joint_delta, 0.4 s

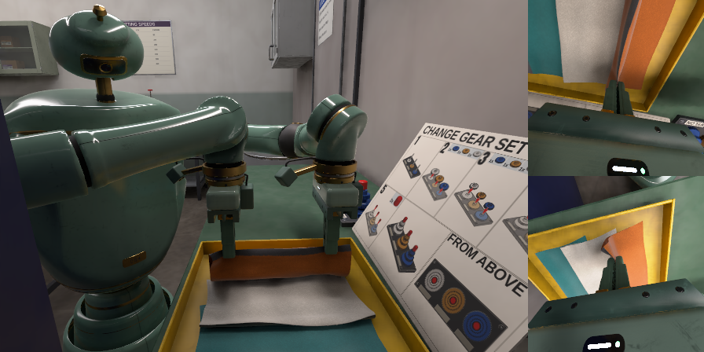R joints 107 6 -83 88 -129 120 -3, 494 34 73, 1 0 -100, -70 71 0, 2. L joints 101 24 -73 73 130 -132 -40, 619 158 74, -1 1 -100, -70 72 1, 2. Torso joints 199. Base. Camera 840 -252 322, -65 71 -26, 74 67 -1

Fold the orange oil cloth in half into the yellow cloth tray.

R482525487496495477482502 L476454514437442523460498 B500500500
